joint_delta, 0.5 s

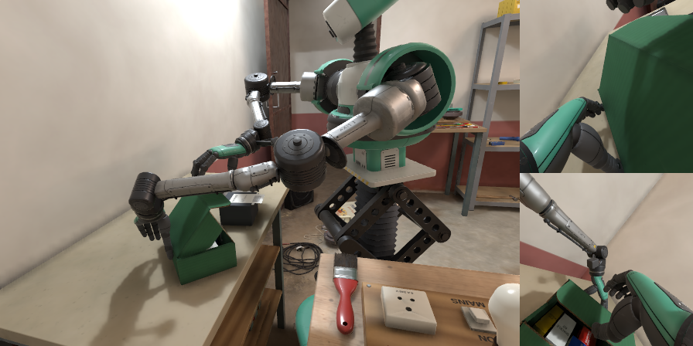R joints 101 26 -115 118 6 -58 104, 492 86 200, 47 26 -84, 74 41 54, 59, tips 15 9 124, 21 83 125, 4 83 125, -13 84 122, -27 86 109. L joints 69 20 -60 40 -86 66 119, 628 129 59, -7 -3 -100, -37 93 0, 96, tips 15 12 123, 21 -106 124, 4 -106 125, -12 -107 122, -28 -104 102. Torso joints 277. Base. Camera 425 812 456, -9 -95 -31, -99 11 -6

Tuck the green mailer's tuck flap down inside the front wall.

R453479470458430506539498t500502500i500500500m500500500r500500500l500500500 L499504500509500500506500t500500500i502501500m500500500r500500500l500499500 T499 B500500500
